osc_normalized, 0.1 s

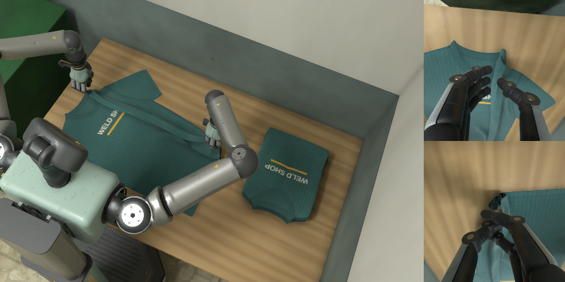R 551 -300 100, 0 -1 -100, -100 0 0, 0, tips 0 7 141, 23 -13 139, 0 20 152, -23 -12 140. L 551 297 102, 0 0 -100, 100 0 0, 11, tips 0 14 145, 23 -13 148, 0 -15 148, -23 -13 147. Base. Camera -246 -539 1671, 45 14 -88, 41 -91 6

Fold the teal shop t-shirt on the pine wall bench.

[0.000, 0.000, 0.000, 0.000, 0.000, 0.000, 1.00, 0.000, 0.000, 0.000, 0.000, 0.000, 0.000, 0.000, 0.000, 0.000, 0.000, 0.000, 0.000, 0.008, -0.011, -0.006, 0.000, 0.000, 0.000, 0.04, 0.000, 0.019, -0.004, 0.000, -0.025, -0.002, 0.000, -0.027, -0.003, 0.000, -0.009, -0.001, 0.000, 0.000, 0.000]
